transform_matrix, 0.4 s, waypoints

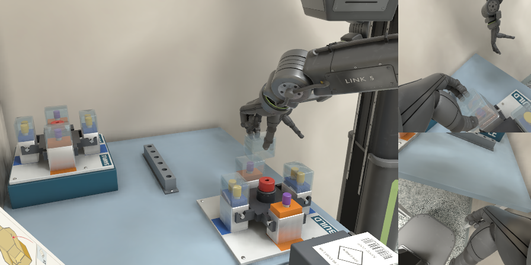R 118 -128 837, -39 22 -90, 92 1 -39, 81, tips 13 -10 103, 18 89 104, 3 90 105, -11 90 102, -24 88 86. L 259 220 987, 5 -12 -99, -37 92 -13, 35, tips 13 -15 104, 20 -62 105, 6 -63 105, -9 -35 47, -18 -35 43. Base. Camera 383 956 1287, 1 -93 -36, -100 -1 0
right matrix: 0.079 0.919 -0.386 0.118 0.976 0.008 0.220 -0.128 0.205 -0.394 -0.896 0.837; gripper: 0.081; thumb: 0.013 -0.010 0.103; index: 0.018 0.089 0.104; middle: 0.003 0.090 0.105; ring: -0.011 0.090 0.102; little: -0.024 0.088 0.086
left matrix: -0.926 -0.374 0.050 0.259 -0.377 0.918 -0.122 0.220 0.000 -0.132 -0.991 0.987; gripper: 0.035; thumb: 0.013 -0.015 0.104; index: 0.020 -0.062 0.105; middle: 0.006 -0.063 0.105; ring: -0.009 -0.035 0.047; little: -0.018 -0.035 0.043
base: 0.000 0.000 0.000

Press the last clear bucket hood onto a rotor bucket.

right matrix: 0.079 0.919 -0.386 0.118 0.975 0.008 0.220 -0.128 0.205 -0.394 -0.896 0.837
left matrix: -0.926 -0.375 0.048 0.225 -0.378 0.919 -0.114 0.327 -0.001 -0.124 -0.992 0.982; gripper: 0.020; thumb: 0.016 -0.038 0.098; index: 0.019 -0.050 0.102; middle: 0.005 -0.051 0.102
